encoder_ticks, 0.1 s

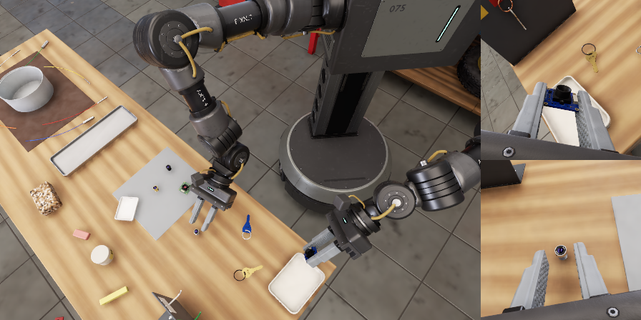R joints -57 126 4 119 -17 -60 -17, 505 -568 36, 66 -47 -58, -58 -81 1, 29. L joints 74 -14 -77 57 -32 -16 -149, 621 -300 121, 38 -78 -50, -81 -2 -59, 31. Torso joints 575. Camera 759 -419 819, -49 -4 -87, 4 100 -6
1401,3481,2092,3401,1856,1371,1860,29,2891,1885,1169,2693,1687,1865,349,31,575

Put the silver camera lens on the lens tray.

1366,3485,2103,3363,1891,1386,1839,25,2891,1886,1169,2694,1687,1865,349,21,575
